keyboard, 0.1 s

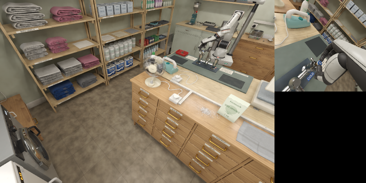R 812 632 1458, 0 100 0, -92 0 38, 6, tips 25 46 155, 25 83 156, 9 63 90, -15 61 80, -31 59 73. Base. Camera 1662, 2 66 75, 100 -2 0

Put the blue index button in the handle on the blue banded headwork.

> a1 x6 little 0 0 1
